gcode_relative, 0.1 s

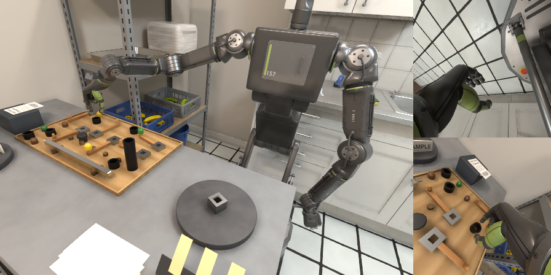R 428 -690 933, 1 -1 -100, 18 -98 1, 20, tips 15 22 124, 15 71 125, 6 43 74, -10 40 66, -22 39 59. L 44 282 462, -87 5 -49, -47 -40 79, 50, tips 15 -14 125, 21 -79 126, 4 -80 125, -12 -80 122, -28 -82 109. Base. Camera 961 108 1327, -77 -37 -51, -47 88 7

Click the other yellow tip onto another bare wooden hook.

T1 G91 G1 X-11.6 Y-12.0 Z-0.8 A0.1 B0.0 C-5.3 S20.2
T2 G91 G1 X0.0 Y0.0 Z0.0 A0.0 B0.0 C0.0 S49.7
